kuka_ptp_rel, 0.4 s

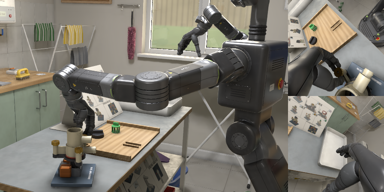R joints 96 51 -59 125 -102 106 -113, 394 -190 369, 0 0 -100, 100 0 0, 96, tips 15 -12 123, 21 106 124, 4 106 125, -13 107 122, -28 104 102. L joints 46 77 -43 74 105 -89 -83, 379 533 128, -7 20 -98, -23 95 21, 21, tips 17 -26 125, 24 -64 126, 6 -61 124, -10 -42 56, -22 -42 51. Torso joints 368. Base. Camera -451 1282 539, 59 -77 -23, -79 -61 4

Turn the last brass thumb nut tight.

R: PTP_REL {A1 -0.03, A2 -0.20, A3 -0.13, A4 -0.25, A5 -0.16, A6 -0.03, A7 -0.08}
L: PTP_REL {A1 -10.17, A2 13.66, A3 -2.37, A4 16.14, A5 -0.95, A6 30.82, A7 34.26}
L: GRIP(18.9)
L: SET_thumb({thumb_x -2.1, thumb_y -1.0, thumb_z 0.2})
L: SET_index({index_x 0.1, index_y 4.2, index_z 0.2})
L: SET_middle({middle_x 0.1, middle_y -3.4, middle_z 0.2})
L: SET_ring({ring_x 0.2, ring_y 2.8, ring_z 10.2})
L: SET_little({little_x 0.5, little_y 2.8, little_z 8.7})
